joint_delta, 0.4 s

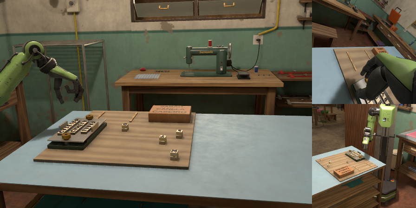R joints -3 4 137 -98 5, 412 -177 119, 0 -2 -100, 100 -7 0, 37, tips 15 21 125, 23 72 126, 6 73 126, -10 41 66. Torso joints 754. Base. Camera 149 -1314 407, 48 84 -27, 86 -50 -3

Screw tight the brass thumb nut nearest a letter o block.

R490479518490438500t500500500r500500500 B500500500
